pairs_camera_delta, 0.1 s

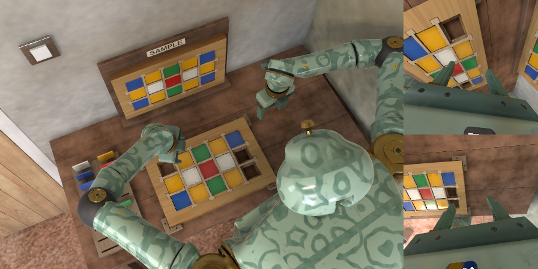R 219 -81 1310, 1 42 91, 84 -50 22, 72. L -74 47 1357, 25 17 95, 13 -98 14, 72. Base. Camera 1384, -2 -42 -91

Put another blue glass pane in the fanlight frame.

R: position x=+0 y=+0 z=+0 rotation rx=+0.1 ry=+0.0 rz=+0.0 | L: position x=-64 y=+20 z=-16 rotation rx=+3.9 ry=-5.8 rz=+13.6 | base forward=+0 left=+0 turn_left=+0.0
